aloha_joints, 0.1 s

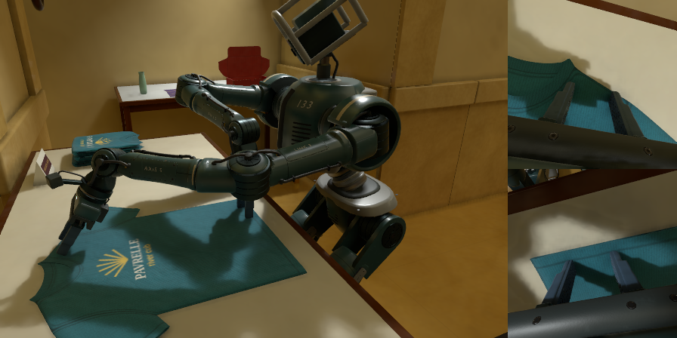R joints 101 -1 -99 105 98 -79 105, 304 85 14, 1 0 -100, 3 100 0, 50. L joints 81 6 -75 44 53 -65 -141, 729 75 18, 58 -2 -82, -3 -100 0, 50. Torso joints 244. Base. Camera 623 878 465, -37 -85 -37, -92 40 -1
[1.415, 0.103, -1.309, 0.765, 0.917, -1.127, -2.464, 0.45, 1.768, -0.014, -1.719, 1.828, 1.719, -1.382, 1.841, 0.45, 0.244, 0.000, 0.000, 0.000]

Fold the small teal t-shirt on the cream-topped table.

[1.411, 0.097, -1.307, 0.750, 0.923, -1.122, -2.473, 0.45, 1.759, -0.022, -1.731, 1.823, 1.715, -1.379, 1.840, 0.45, 0.242, 0.000, 0.000, 0.000]
